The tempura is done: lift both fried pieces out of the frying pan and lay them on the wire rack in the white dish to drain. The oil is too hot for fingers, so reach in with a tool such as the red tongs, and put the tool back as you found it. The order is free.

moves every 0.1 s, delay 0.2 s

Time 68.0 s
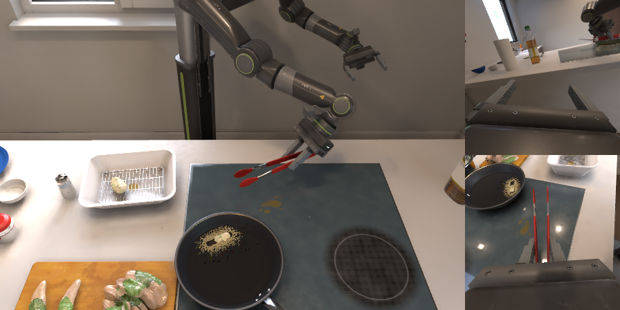C546 R541693430436571470458500591029e516641487 L632694547516507402406530486110e566675646

R497498501
hold
hold
hold
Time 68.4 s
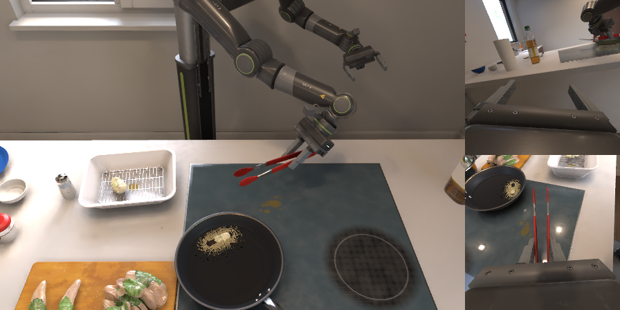C546 R541692430436571470458500591029e516641487 L632694547516507402406530486110e566675646

R497498501
hold
R496498502
hold
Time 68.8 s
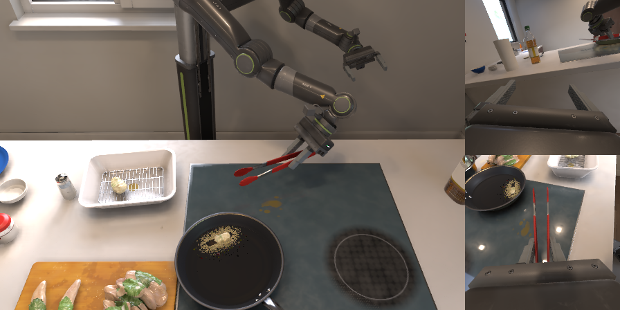C546 R541692430436571470458500591029e516641487 L632694547516507402406530486110e566675646

hold
hold
R497497498500500499500
R495495494501499498500
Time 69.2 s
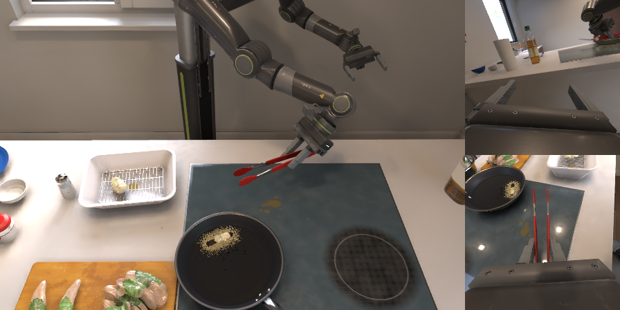C546 R541692431436571470458500591029e516642488 L632694547516507402406530486110e566675646

R490492487503499495500
R485489479504499492500
R481484470505498489500
R478481464507497487500
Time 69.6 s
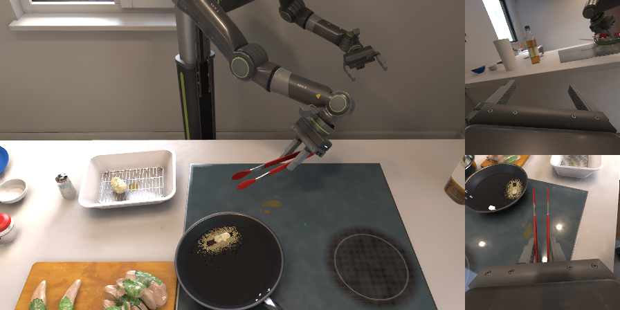C546 R537689423444578473457500590029e511644484 L632694547516507402406530486110e566675646

R477479461507497485500
R477478461507497485500
R479479463507497486500
R481481467507497488500
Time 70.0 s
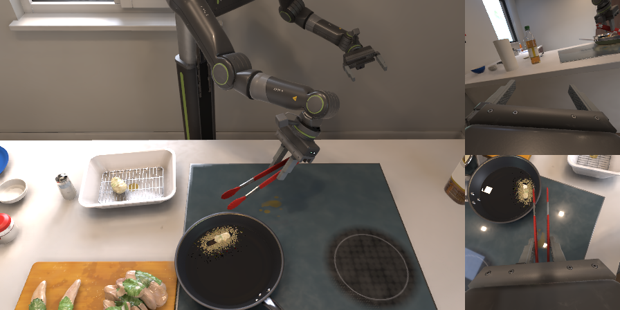C546 R529681407461590479453500588029e498641470 L632694547516507402406530486110e566675646

R484485474505498490500
R489488482503499493504
R492492490502499496500
R496494495501500498500
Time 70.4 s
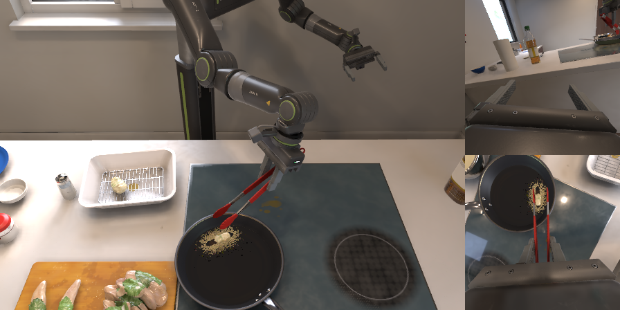C546 R522674394477596487450500587029e490632460 L631694547516507402406530486110e566675646

R498497499501500499500
hold
hold
hold
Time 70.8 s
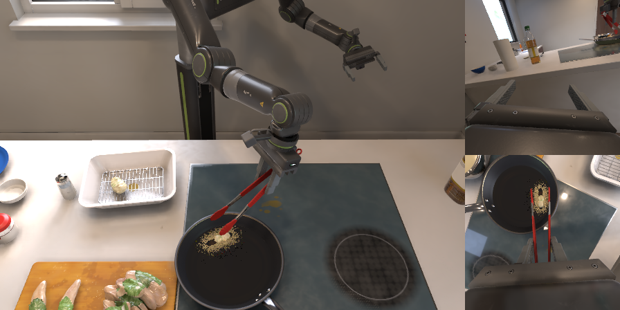C546 R521673393479597488450500586034e490629459 L632694547516507402406530486110e566675646

hold
hold
hold
R500499503
